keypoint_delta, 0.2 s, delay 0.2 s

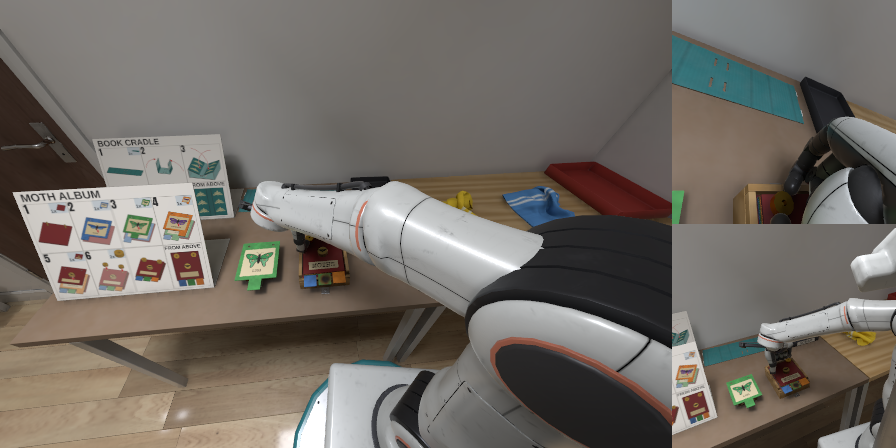R -78 537 465, -1 100 1, 44 0 90, 12, tips 24 44 154, 25 91 155, 9 64 89, -14 61 79, -31 59 72. Base. Camera 594, 0 70 71, 100 0 0

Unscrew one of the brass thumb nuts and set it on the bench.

R496501498486501521519501481t500500500i500499501m500500500r499500500l501500500 B500500500
